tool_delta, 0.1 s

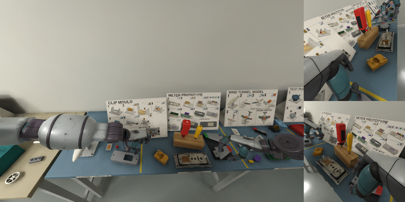R 426 595 276, -38 91 -17, -41 0 91, 34, tips 21 31 153, 30 86 154, 6 86 154. L -58 630 335, 13 98 -13, -68 -1 -74, 26, tips 24 -26 133, 25 -91 135, 9 -54 92. Base. Camera 687, 0 61 79, 100 0 0

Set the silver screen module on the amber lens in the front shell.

R499500500500500500499t500500500 L456526494497501517501t500500501i500500500m500500500 B500500500
